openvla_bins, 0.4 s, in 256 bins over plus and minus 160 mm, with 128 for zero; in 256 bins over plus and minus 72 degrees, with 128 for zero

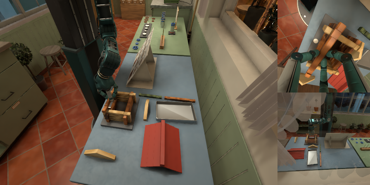R -151 27 744, 14 71 69, 97 3 -23, 19, tips 0 -23 152, 14 8 152, -12 7 152. Base. Camera 666, -3 -70 -71

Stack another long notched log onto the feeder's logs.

131 132 131 128 126 124 7 128 128 128 128 128 128 128 128 128 128 128 128
